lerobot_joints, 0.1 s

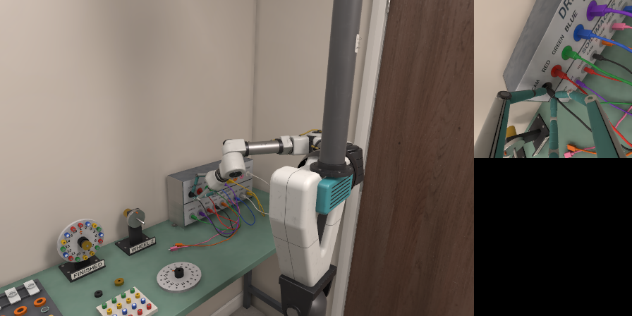R joints 80 60 -84 116 -142 66 69, 649 -236 160, 76 -4 -65, -65 4 -76, 16, tips 0 -23 199, 8 7 200, -7 6 200. Torso joints 400. Base. Camera -272 614 716, 61 -74 -29, -77 -64 2
{"j1.pos": 79.7, "j2.pos": 59.9, "j3.pos": -84.4, "j4.pos": 115.6, "j5.pos": -142.2, "j6.pos": 66.0, "j7.pos": 69.3, "grip.pos": 9, "thumb_x.pos": 0.0, "thumb_y.pos": -22.5, "thumb_z.pos": 199.3, "index_x.pos": 7.7, "index_y.pos": 7.4, "index_z.pos": 200.1, "middle_x.pos": -7.3, "middle_y.pos": 6.5, "middle_z.pos": 200.3, "t1.pos": 400.4, "forward.pos": 0.0, "left.pos": 0.0, "turn_left.pos": 0.0}

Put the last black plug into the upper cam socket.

{"j1.pos": 79.7, "j2.pos": 59.0, "j3.pos": -84.3, "j4.pos": 113.1, "j5.pos": -142.4, "j6.pos": 64.8, "j7.pos": 68.5, "grip.pos": 12, "thumb_x.pos": 0.0, "thumb_y.pos": -22.9, "thumb_z.pos": 199.9, "index_x.pos": -8.3, "index_y.pos": -12.6, "index_z.pos": 191.1, "middle_x.pos": 9.7, "middle_y.pos": -12.5, "middle_z.pos": 190.3, "t1.pos": 400.3, "forward.pos": -0.1, "left.pos": 0.0, "turn_left.pos": 0.0}
